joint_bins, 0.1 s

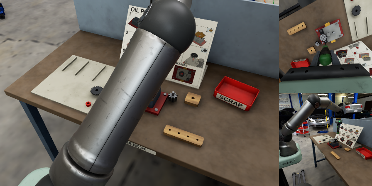R joints 27 44 51 77 -34 75 42, 635 29 250, 0 0 -100, 30 95 0, 33. Torso joints 588. Camera -47 -217 741, 64 31 -70, 43 -90 -1

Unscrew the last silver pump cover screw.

125 126 122 128 133 126 169 0 129
